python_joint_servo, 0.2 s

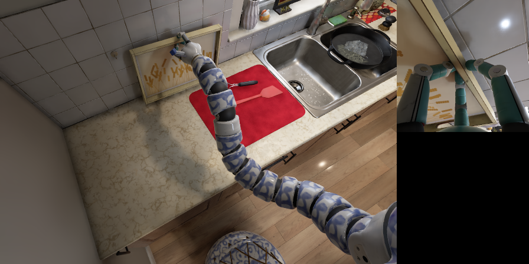R joints 16 17 -26 22 -34 -18 50, 1040 -120 309, 100 0 -9, 4 -87 50, 10, tips 0 -16 145, 12 6 146, -10 0 144. Torso joints 508. Camera 335 182 916, 41 -23 -88, -49 -87 0
arm.servo_j([0.279, 0.289, -0.453, 0.380, -0.598, -0.314, 0.872])
arm.gripper.move(0.010)
arm.move_thumb(0.000, -0.016, 0.145)
arm.move_index(0.012, 0.006, 0.146)
arm.move_middle(-0.010, 0.000, 0.144)
torso.move(0.508)

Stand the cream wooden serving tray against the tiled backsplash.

arm.servo_j([0.282, 0.281, -0.452, 0.378, -0.587, -0.304, 0.865])
arm.gripper.move(0.000)
arm.move_thumb(0.000, -0.010, 0.142)
arm.move_index(0.001, 0.000, 0.140)
arm.move_middle(-0.001, 0.001, 0.140)
